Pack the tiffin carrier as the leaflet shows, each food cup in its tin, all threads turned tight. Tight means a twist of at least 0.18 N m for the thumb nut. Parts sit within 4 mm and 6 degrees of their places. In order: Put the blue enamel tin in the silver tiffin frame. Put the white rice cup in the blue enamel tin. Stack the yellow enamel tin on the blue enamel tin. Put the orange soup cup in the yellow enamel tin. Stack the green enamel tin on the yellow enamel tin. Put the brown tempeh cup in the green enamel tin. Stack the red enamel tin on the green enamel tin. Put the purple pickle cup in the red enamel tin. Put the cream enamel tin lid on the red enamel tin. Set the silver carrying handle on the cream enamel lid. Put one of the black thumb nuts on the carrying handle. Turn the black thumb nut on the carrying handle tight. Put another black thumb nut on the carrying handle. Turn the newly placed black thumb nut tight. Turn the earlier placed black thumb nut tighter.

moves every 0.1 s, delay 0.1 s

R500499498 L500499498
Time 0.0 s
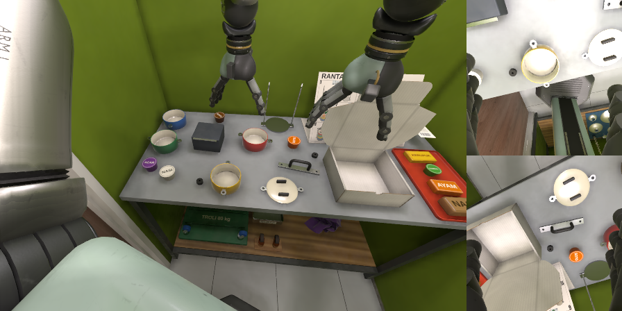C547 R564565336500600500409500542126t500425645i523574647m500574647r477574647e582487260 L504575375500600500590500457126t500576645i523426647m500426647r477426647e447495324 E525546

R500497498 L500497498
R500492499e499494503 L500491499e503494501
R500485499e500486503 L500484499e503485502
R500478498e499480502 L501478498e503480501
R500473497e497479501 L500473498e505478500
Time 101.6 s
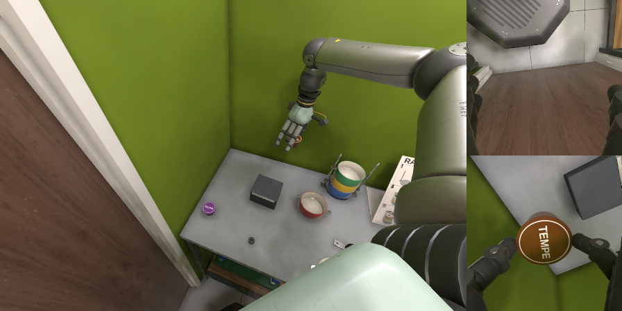C546 R562622394500600500427500431054t500464645i523586642m500535647r477583643e595534331 L445696234509597480447487416126t500576645i523426647m500426647r477426647e461622160 E476546

B500500499
B501501491
B503502476
B504504459
B506505446
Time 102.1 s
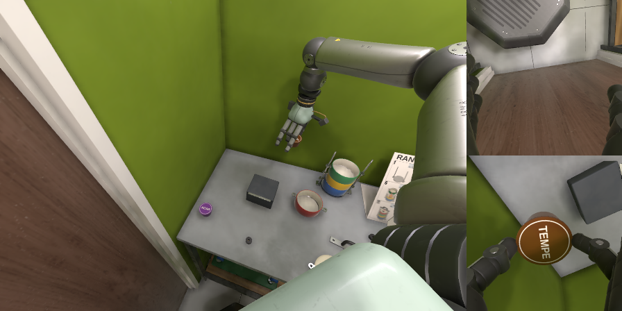C546 R562621394500600500427500431054t500464645i523586642m500535647r477583643e595534331 L445696234509597480447488416126t500576645i523426647m500426647r477426647e461622160 E476546

B507506437
B507507433
B506507435
B506505443
B505504453
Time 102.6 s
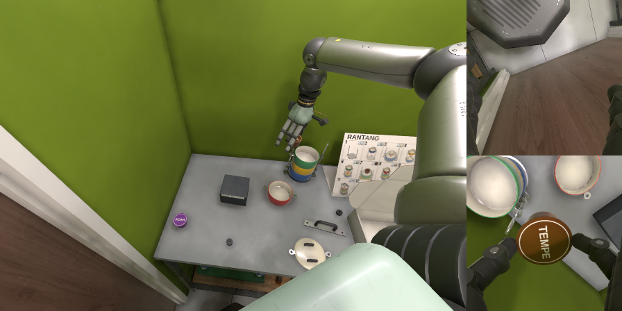C546 R562621394500600500427500431054t500464645i523586642m500535647r477583643e596534331 L445696234509597480447487416126t500576645i523426647m500426647r477426647e461622160 E476546

B503503467
B501502485
hold
hold
hold
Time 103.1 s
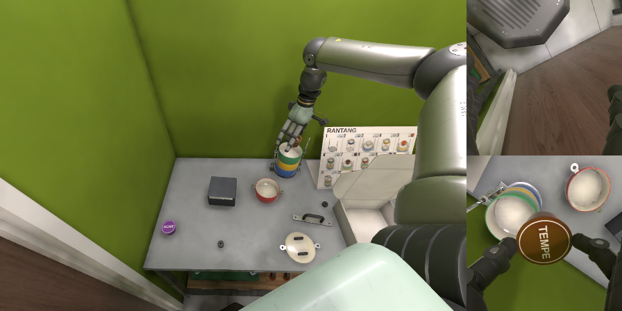C546 R562621394500600500427500431054t500464645i523586642m500535647r477583643e596534331 L445696234509597480447487416126t500576645i523426647m500426647r477426647e461622160 E476546

hold
R501503502500499500500
R503508507500497500500
R506515513499495501500
R508521519499494501500
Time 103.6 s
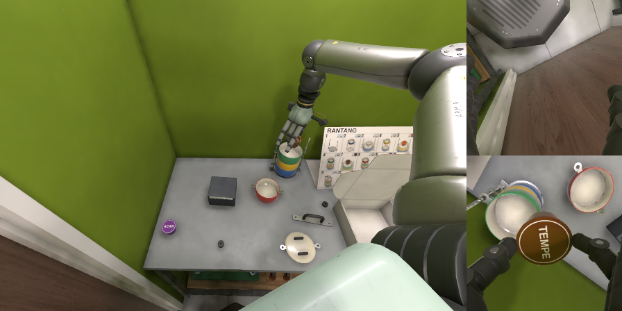C546 R563625398499600499430499428054t500464645i523586642m500535647r477583643e592535333 L445696234509597480447488416126t500576645i523426647m500426647r477426647e461622160 E476546

R509526523499492501500
R510529526499491501500
R510528525500492501500
R509524521500493500500
R506517512
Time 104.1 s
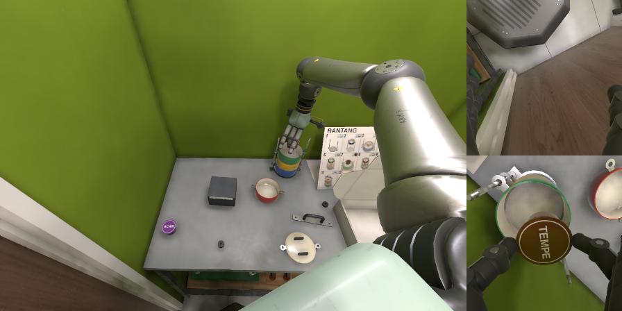C546 R569641411498600496442496419054t500464645i523586642m500535647r477583643e575546341 L445696234509597480447487416126t500576645i523426647m500426647r477426647e461622159 E476546

R502511504501498500500
R501505499
R500501498
hold
hold
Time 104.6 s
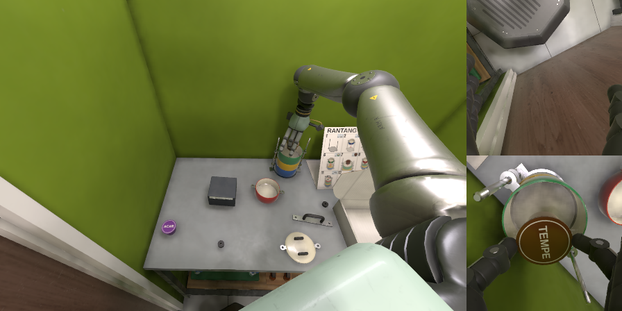C546 R569644412498600497443496418054t500464645i523586642m500535647r477583643e573549342 L445696234509597480447487416126t500576645i523426647m500426647r477426647e461622160 E476546

hold
hold
R499503498
R500509497
R499516497
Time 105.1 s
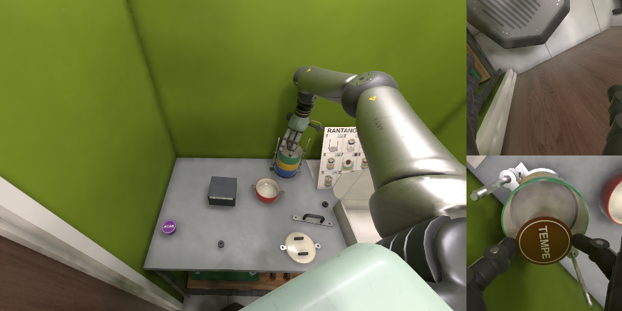C546 R569647412498600497443496418054t500464645i523586642m500535647r477583643e573551342 L445696234509597480447487416126t500576645i523426647m500426647r477426647e461622160 E476546

R499521498
R499520499e489522502
R500516498
R500512497
R500508498t500505500i500504497m500493499
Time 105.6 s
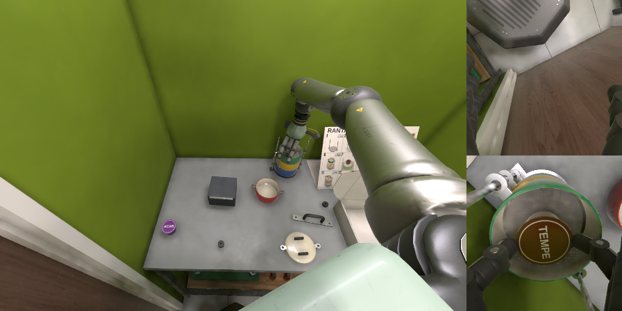C546 R569657412498600497443496418054t500464645i523586642m500535647r477583643e570559342 L445696234509597480447487416126t500576645i523426647m500426647r477426647e461622159 E476546

Rt500502500i500501499m500498500
R500500498t500499500i500501500m500501500
hold
Rt500499500m500501500
Rt500498500m500501500
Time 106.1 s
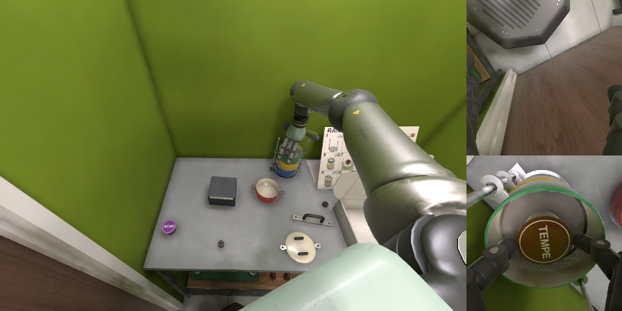C546 R569658412498600497443496418056t500463645i523586642m500536647r477583643e569560343 L445696234509597480447487416126t500576645i523426647m500426647r477426647e461622160 E476546

Rt500497500i500502499m500502500r500502499
hold
Rt500497500r500502499
Rt500497500i500501500m500503500
Rt500496500
R499498498m500504500
R499491498
R498484496500501500500t500496500m500505500
R492480487500503500500t500495500i500503498m500506500r500503498
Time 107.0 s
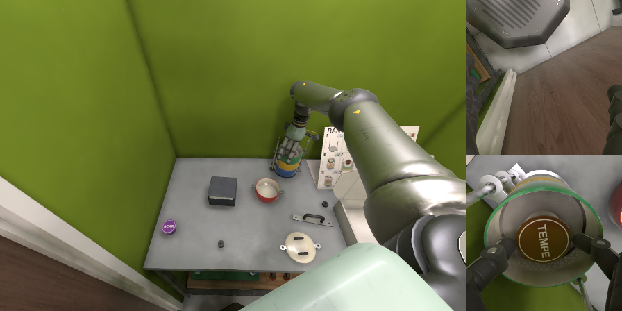C546 R569656412498600497443496418061t500460645i523587641m500539647r477585642e571557342 L445696234509597480447487416126t500576645i523426647m500426647r477426647e461622159 E476546

R482479476500505500500t500494500i500507495m500506500r500510493
R474482465501507499500t500491500i500512491m500508500r500513491
R469487459501509499500t500490500i500510493m500510500r500512491
R467489457501509500500t500488500i500506495m500511500r500509494
R466492458501509500500t500488500i500505496m500512500r500506495e519494490
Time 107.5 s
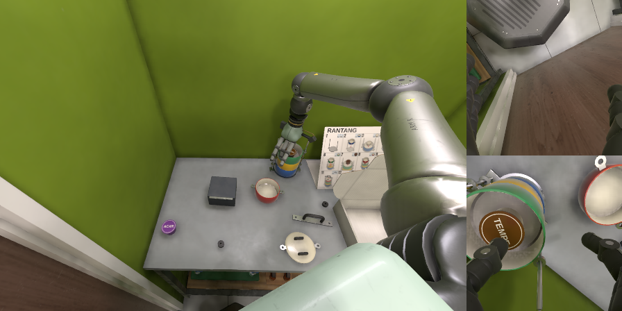C546 R557647397499600499433498426081t500450645i523597634m500549647r477597633e591549336 L445696234509597480447487416126t500576645i523426647m500426647r477426647e461622160 E476546

R467498458500510499500t500487500i500505495m500512500
R467505459500511499500t500488500i500505496m500512500
R474521467500508500500t500488500m500511500r500501499
R482536476500504500500t500491500i500504497m500509499
R491544486t500494500i500502498
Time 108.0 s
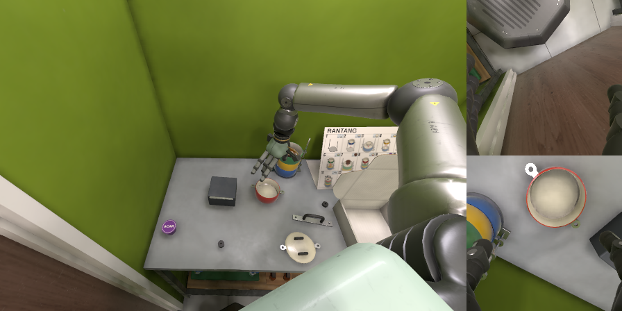C546 R542653378500600500422500438117t500433646i523601631m500567647r477602629e594553335 L445696234509597480447488416126t500576645i523426647m500426647r477426647e461622160 E476546

R496543495t500494499
R499533499t500497499m500501500
R500521498
R500509498
hold
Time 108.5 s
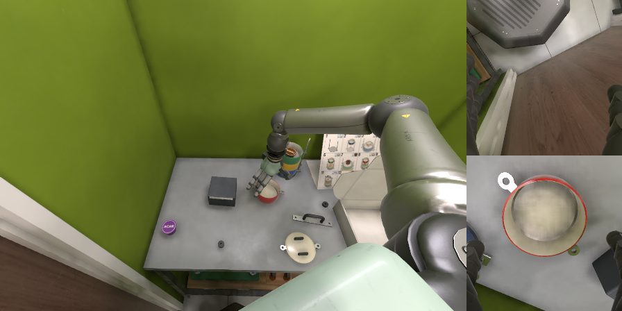C546 R540671375500600500421500438125t500428645i523603629m500571646r477602629e590560336 L445696234509597480447487416126t500576645i523426647m500426647r477426647e461622160 E476546

hold
hold
hold
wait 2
R500499500
hold
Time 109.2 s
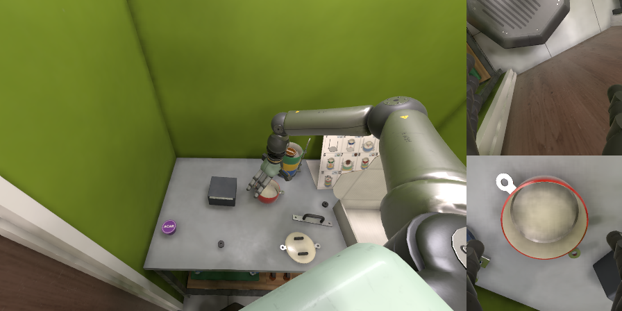C546 R540671375500600500421500438126t500428645i523603629m500571647r477602629e590560336 L445696234509597480447487416126t500576645i523426647m500426647r477426647e461622160 E476546

hold
R499499498
hold
Ri500499501r500499501
Rt500499500i500492506m500501500r500492506
Rt500498500i500482512m500502500r500482512
Rt500497500i500475515m500503500r500477514
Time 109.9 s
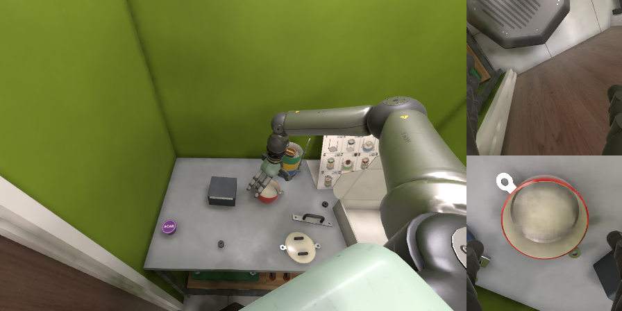C546 R540671375500600500422500438126t500427645i523595635m500572646r477595635e590560336 L445696234509597480447487416126t500576645i523426647m500426647r477426647e461622160 E476546

Ri500479512r500479512
hold
hold
hold
hold
R500504499t500504500i500496500m500496500r500496500e496499502
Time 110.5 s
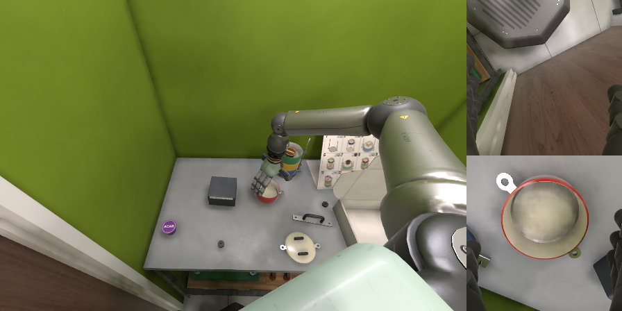C546 R540671375500600500421500438126t500424644i523574647m500574646r477574646e590560336 L445696234509597480447487416126t500576645i523426647m500426647r477426647e461622160 E476546

R500510498500501500500t500503501i500499500m500499500r500499500
R499517498t500507503i500497501m500497501r500497501
R500522498t500502500i500499500m500498500r500498500
R500522499t500502500i500499500m500498500r500498500
R499521499t500506502i500497501m500496501r500497501
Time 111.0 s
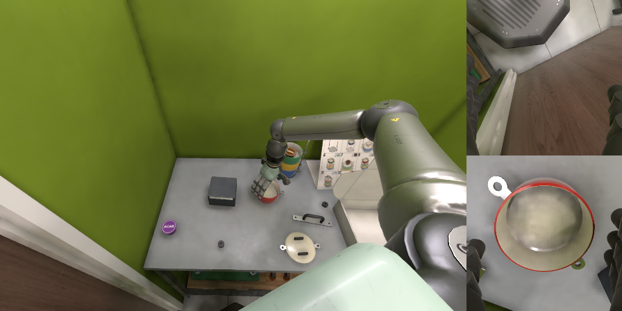C546 R541680375500600500421500439123t500430646i523571647m500570647r477570647e587565337 L445696234509597480447487416126t500576645i523426647m500426647r477426647e461622160 E476546

R499516498t500500499i500499499m500499499r500499499
R500510499t500501500i500499500m500499500r500499500
R500504499t500506501i500497501m500497501r500497501
Rt500498499i500501500m500501500r500501500
Ri500500499
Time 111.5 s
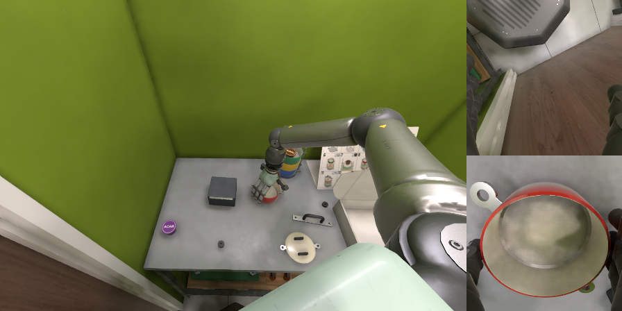C546 R541686375500600500421500439117t500433646i523569648m500567647r477568647e585568337 L445696234509597480447487416126t500576645i523426647m500426647r477426647e461622160 E476546

Rt500499498i500499499m500498499r500498499
R499499499t500504499i500495499m500494499r500494499
Rt500508500i500492500m500491500r500491500
Rt500510500i500490500m500490500r500490500
Rt500506500i500495500m500501500r500495500
Rt500496500i500496500r500496500
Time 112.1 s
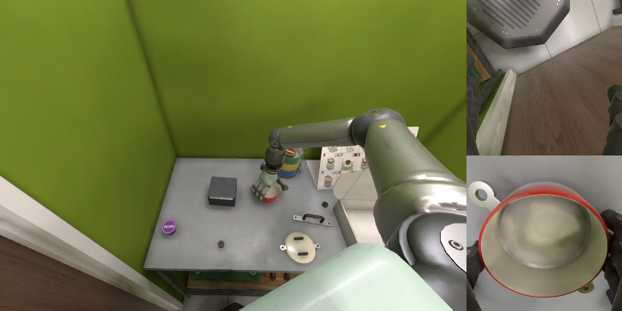C546 R540687375500600500421500439110t500436645i523559647m500564646r477558647e585568337 L445696234509597480447487416126t500576645i523426647m500426647r477426647e461622160 E476546

Rt500499501i500499500m500497501r500499500
Rt500506502i500497501m500493501r500496501
Rt500515503i500495501m500490501r500495501
Rt500516502i500494501r500494501
Rt500516502i500493501m500489501r500492501
Ri500492500m500488501
Ri500492501
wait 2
R500491498
R500481498
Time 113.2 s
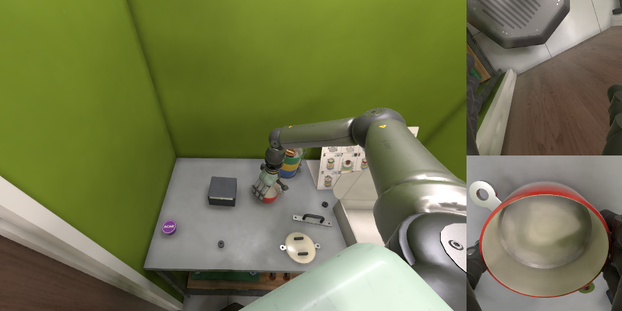C546 R540686375500600500421500439107t500438646i523558647m500562646r477558647e585567337 L445696234509597480447487416126t500576645i523426647m500426647r477426647e461622160 E476546

R499468499
R500458499
R500450499e511474498
R499447498
R499446498
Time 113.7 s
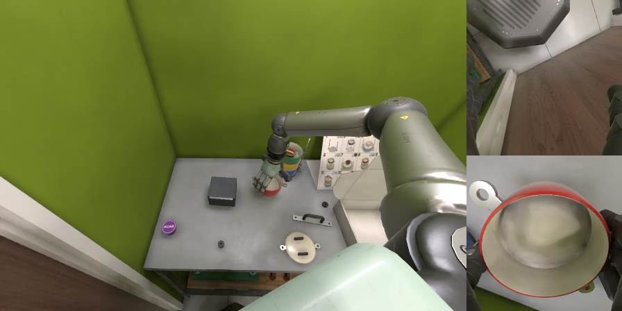C546 R540666375500600500421500439107t500438646i523558647m500562646r477558647e592556335 L445697234509597480447487416126t500576645i523426647m500426647r477426647e461622160 E476546

R500447499
R502448501e506476496
R504448505e501467497
R511453514500498500500e499467497
R518460523500495500500e498472497
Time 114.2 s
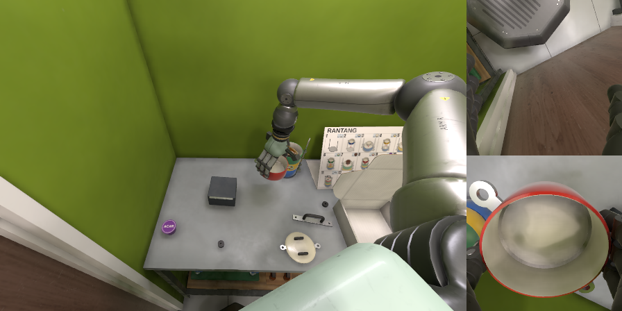C546 R542637377500600500421500438107t500438646i523558647m500562646r477558647e596541332 L445696234509597480447487416126t500576645i523426647m500426647r477426647e461622160 E476546

R525472531499493500500e493479500
R529482537500492499500e488487504
R530488540500492499500
R531491540500492500500
R531493540501492500500
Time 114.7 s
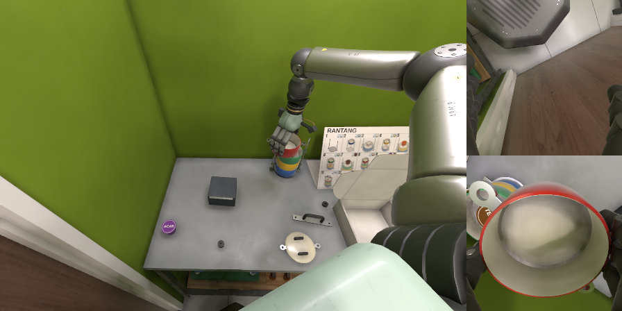C546 R557626396499600499430499428107t500438646i523558647m500562646r477558647e589535335 L445696234509597480447487416126t500576645i523426647m500426647r477426647e461622160 E476546

R530498537501492500500
R523512529501494499500
R514526518501497499500
R507527508
R502519502t500513502m500487502
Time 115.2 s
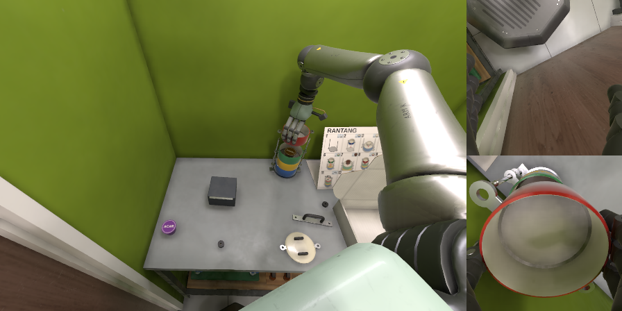C546 R569633412499600499438499421107t500438646i523558647m500562646r477558647e577542340 L445696234509597480447487416126t500576645i523426647m500426647r477426647e461622159 E476546

R500509499
hold
hold
hold
R499498497
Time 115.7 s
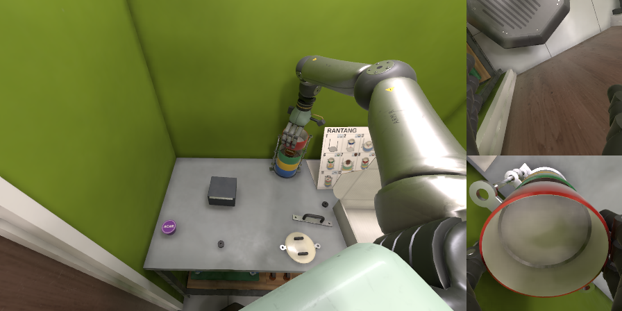C546 R569637413500600500438499421107t500438646i523558647m500562646r477558647e576544341 L445696234509597480447487416126t500576645i523426647m500426647r477426647e461622160 E476546

hold
R500501497
R499504497
R499506498
R499506498
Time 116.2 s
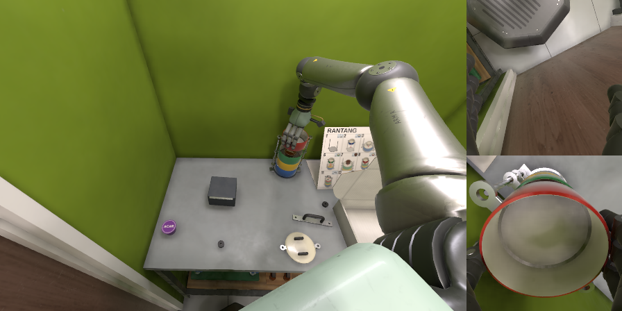C546 R569639412500600500438499421107t500438646i523558647m500562646r477558647e577545341 L445696234509597480447487416126t500576645i523426647m500426647r477426647e461622160 E476546

hold
hold
hold
hold
hold
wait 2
